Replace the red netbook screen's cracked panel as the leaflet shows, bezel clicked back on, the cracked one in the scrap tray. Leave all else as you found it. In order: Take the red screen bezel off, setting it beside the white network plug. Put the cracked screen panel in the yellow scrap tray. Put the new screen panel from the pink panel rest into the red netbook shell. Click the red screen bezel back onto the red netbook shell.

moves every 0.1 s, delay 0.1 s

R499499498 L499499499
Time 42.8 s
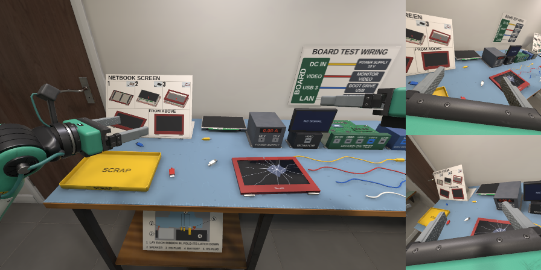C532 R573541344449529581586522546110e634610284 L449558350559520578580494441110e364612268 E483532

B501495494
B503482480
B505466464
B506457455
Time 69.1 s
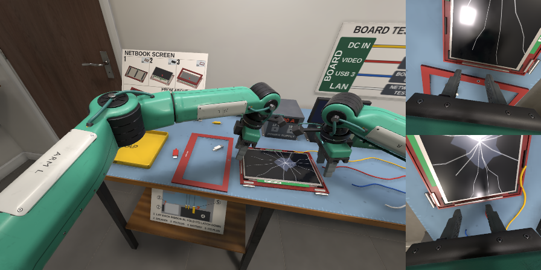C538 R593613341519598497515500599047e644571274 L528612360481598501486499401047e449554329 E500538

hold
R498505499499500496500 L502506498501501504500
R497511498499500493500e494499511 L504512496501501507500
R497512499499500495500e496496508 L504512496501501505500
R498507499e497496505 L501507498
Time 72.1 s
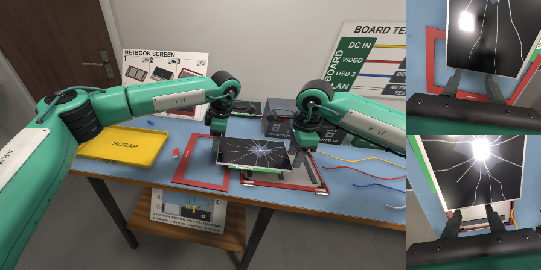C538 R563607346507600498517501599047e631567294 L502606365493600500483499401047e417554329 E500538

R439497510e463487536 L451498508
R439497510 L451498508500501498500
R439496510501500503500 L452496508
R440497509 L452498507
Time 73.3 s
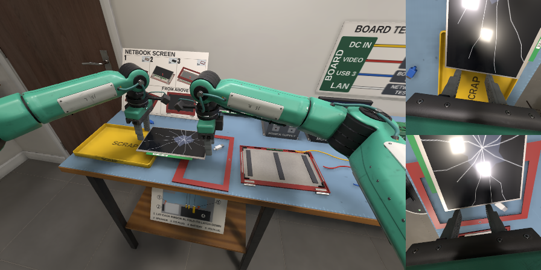C538 R497606360508600497519501598047e575561326 L436604380494600501481499402047e374555312 E500538

R441497509502501503500 L454497508500501498500
R441497509 L454497508
R441496510 L453497509
R441496510 L454497508
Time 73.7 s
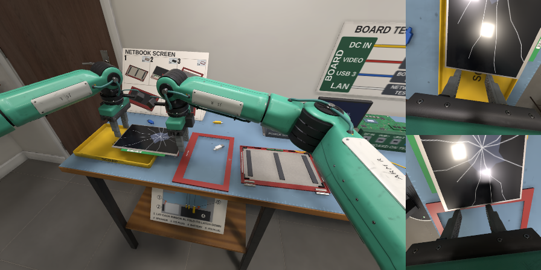C538 R475606364508600497520501598047e552560327 L414604385494600501480500402047e366556305 E500538

R442497509 L455498508499501499500
R446499508 L458499507
R454502506502501503500 L466501506
R472507504 L484507502
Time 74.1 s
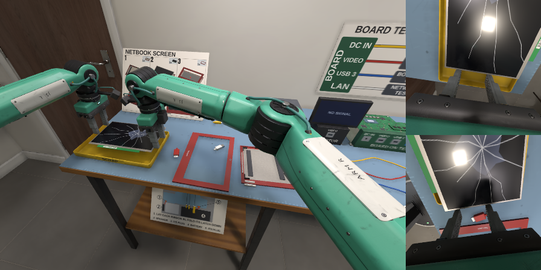C538 R454606368508600497520501598047e529558323 L394605390494600501479500402047e363557302 E500538

R487511501502500503500 L499511499
L507508498
R496501500
hold
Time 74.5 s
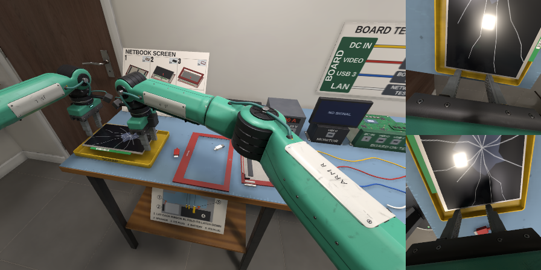C538 R450610369507600498521501598047e526560322 L389609390494600501479500402047e362558301 E500538

hold
R496498499
hold
R498500499 L510500499
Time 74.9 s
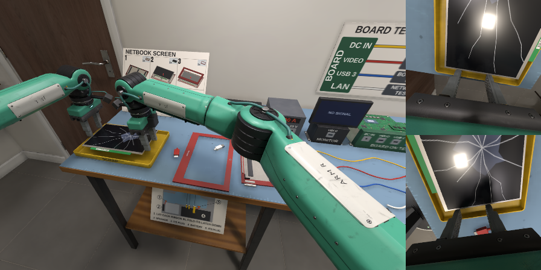C538 R450610369507600498520501598047e526560322 L389609390494600501479500402047e362558301 E500538

R500504499501502503500 L513504500499502498500
R500508499 L514507501
R499510499 L512509500
R497509499 L509509498500501498500
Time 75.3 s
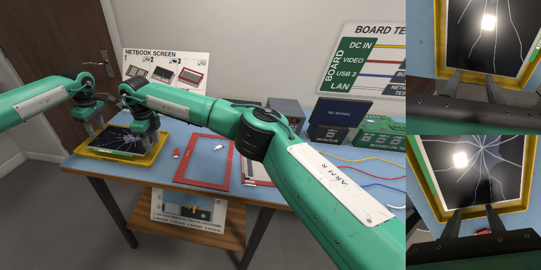C538 R451613369507600498522501598047e528562323 L391612391494600501478499402047e363559303 E500538

R495508499 L508509497
R496507499 L508507497
R496505499 L508505498
R497502500 L507502498
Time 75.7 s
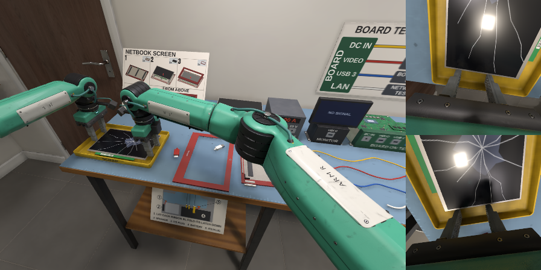C538 R451617369507600498522501598047e529564323 L391616391494600501478500403047e363561303 E500538

R499499499 L505500498
R501499499 L503498499
R502499499 L501498499
R503498499 L500498500
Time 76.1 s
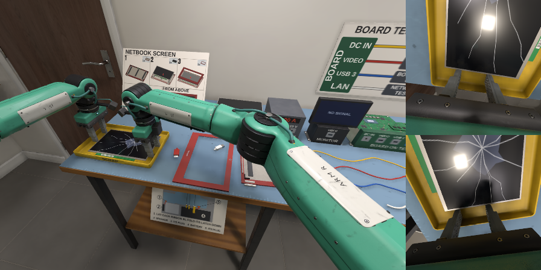C538 R451618369505600498522501598047e530564324 L391616391495600501477500403047e363561303 E500538

L499498499
L500498499
hold
hold
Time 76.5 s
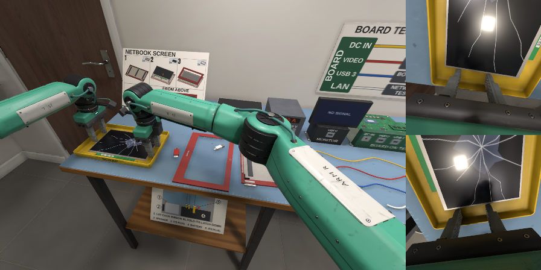C538 R452617369505600498522500598047e531564324 L391616392496600501477500403047e363562303 E500538

hold
hold
R502499498 L503498499
R503499498
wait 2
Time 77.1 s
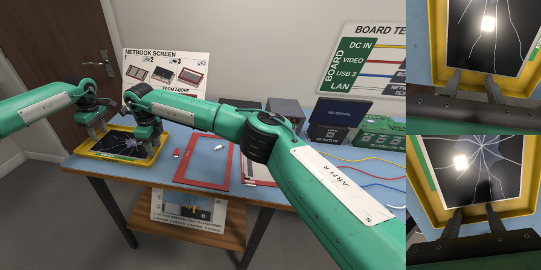C538 R452617369505600499522500598047e532565324 L392616392496600501477500403047e363561303 E500538

hold
R501483499 L501482498
R503468499 L503467498
R510463499502500500500 L510461497502500500500e503484502
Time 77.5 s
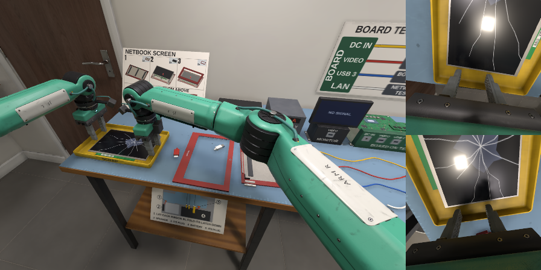C538 R453611369505600499522500598047e532561324 L392610391496600501477500403047e363559302 E500538

R519469500505500500500 L519467496504500499500e502485501
R533475503507499501500 L531475495506499497500e499493498
R543479505509498501500 L541481494509499496500e498497498
R550482505511498502500 L548484493510499496500
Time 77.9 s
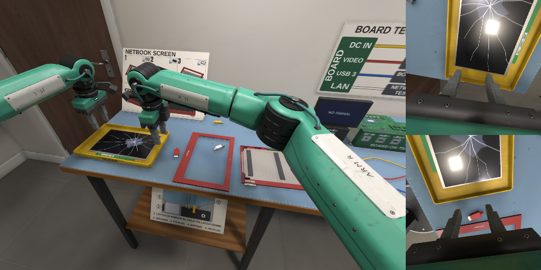C538 R464601370504600508521491597047e547555327 L403599390499600509478509403047e362555301 E500538

R552483504512498502500 L550484492511499496500
R551483505511498501500 L549484492511499495500
R551484505511498501500 L549485492510500495500
R551484505511498501500 L549485492510500495500
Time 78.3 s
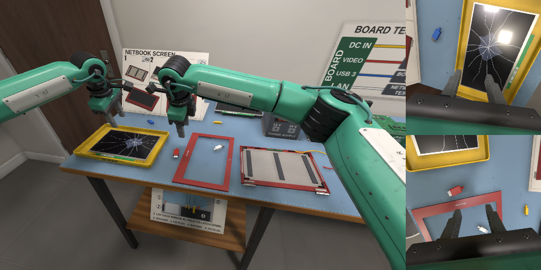C538 R485594372501597525518475595047e571552326 L423593387505597525481525405047e362554302 E500538

R551483505511498501500 L550485492511499495500
R551482505511498501500 L549484492511499495500
R551483505511498501500 L549483492511499496500e512493510
R552483505511498501500 L549484492511499496500
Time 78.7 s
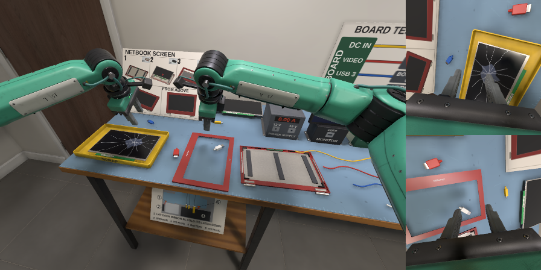C538 R506587375499591541516460590047e593549320 L443587383511591540484541410047e366552305 E500538

R551483505511498502500 L549484492510499496500
R551482505511498502500 L549483492510500495500
R551483504511499501500 L548483492511500495500
R550483504512499501500 L548484491511499496500
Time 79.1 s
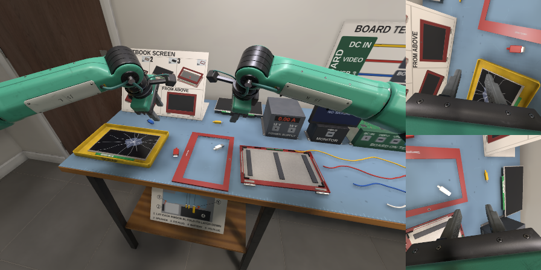C538 R528580377496583555515446583047e613550309 L463580380516583553488555417047e372549310 E500538

R546484504511498501500 L545485491510499496500
R531489502507499501500 L530490494507500497500
R511496500
L498499500
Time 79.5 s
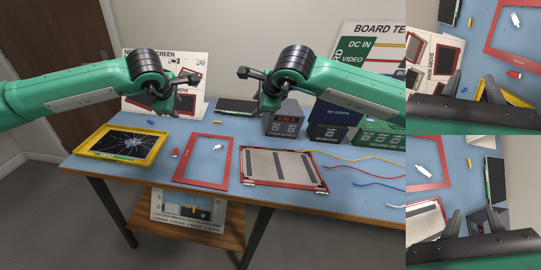C538 R540576378493577564514437577047e624552300 L475576378518577561491563423047e378548314 E500538

hold
R500499499
hold
B503499499
